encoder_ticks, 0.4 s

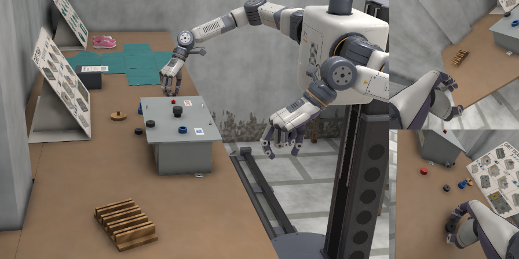R joints 86 81 -110 81 129 -45 -65, 502 -494 24, 0 0 -100, 72 69 0, 34, tips 15 23 125, 24 72 125, 6 72 125, -10 40 66, -22 39 60. L joints 105 111 -90 124 85 -69 14, 379 481 218, 0 0 -100, -100 0 0, 42, tips 15 -18 124, 24 -76 126, 7 -75 126, -10 -40 66, -22 -40 59. Torso joints 655. Base. Camera 792 1525 752, -17 -90 -40, -98 18 3
3030,2966,801,2974,3518,1540,1309,34,15,23,125,24,72,125,6,72,125,-10,40,66,-22,39,60,3244,3313,1028,3461,3016,1263,2204,42,15,-18,124,24,-76,126,7,-75,126,-10,-40,66,-22,-40,59,655,0,0,2048

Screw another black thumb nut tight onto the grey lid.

3016,2961,800,2969,3528,1551,1298,21,15,30,125,24,66,125,6,64,125,-10,40,66,-21,39,60,3244,3312,1028,3461,3016,1264,2204,42,15,-18,124,24,-76,126,7,-76,126,-10,-40,65,-21,-40,59,655,0,0,2048
